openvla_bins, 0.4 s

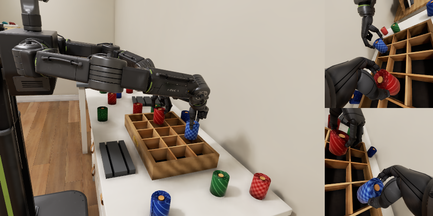R 125 63 854, -9 92 37, 39 -31 87, 46, tips 13 9 104, 20 68 105, 5 66 105, -8 35 47, -18 35 43. L -10 9 964, -9 93 37, -91 -22 34, 46, tips 13 -9 105, 20 -68 106, 5 -67 105, -8 -35 47, -18 -35 43. Base. Camera 488, 9 -93 -36

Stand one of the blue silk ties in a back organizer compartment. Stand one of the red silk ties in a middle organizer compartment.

126 156 140 128 128 128 98 128 128 128 128 128 128 128 128 128 128 128 128 128 128 128 127 157 139 128 128 128 97 128 128 128 128 128 128 128 128 128 128 128 128 128 128 128 128 128 128
